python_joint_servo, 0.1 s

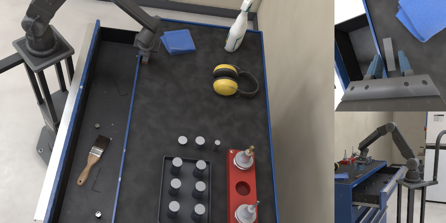R joints -39 29 98 38 60 68, 302 318 971, -34 42 -84, 78 62 0, 40. Camera 1051 -367 2084, -35 41 -84, 65 76 10
arm.servo_j([-0.674, 0.502, 1.705, 0.669, 1.046, 1.195])
arm.gripper.move(0.040)

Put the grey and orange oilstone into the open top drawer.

arm.servo_j([-0.701, 0.531, 1.728, 0.696, 0.991, 1.176])
arm.gripper.move(0.039)
